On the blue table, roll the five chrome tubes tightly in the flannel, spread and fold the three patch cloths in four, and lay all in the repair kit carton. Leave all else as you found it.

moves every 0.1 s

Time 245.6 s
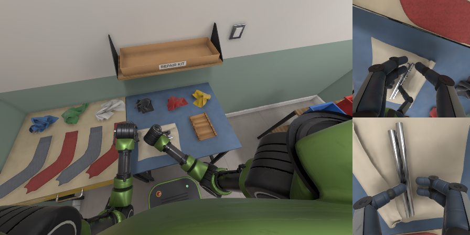C558 R472703331500600500508500400018t500482630i512517631m488517630e543656263 L438686328500600500457500590014t500516645i512485646m488485647e445657230

R500501497
R500501497
R501501496
R501500496
R501500495
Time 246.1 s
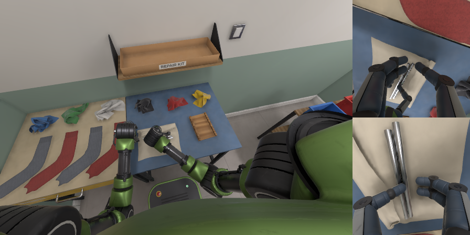C558 R472704330500600501508501400018t500482630i512517631m488517630e544656263 L438686328500600500457500590014t500516645i512485646m488485647e445657230

R501500495
R501501494
R501501494
R501502494
R501501493
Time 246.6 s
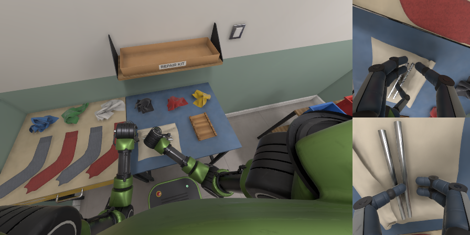C558 R472704328500600501508501400018t500482629i512517631m488517630e545656262 L438686328500600500457500590014t500516645i512485646m488485647e445657230

R501501493
R501500493
R501500493
R501500492
R501500492
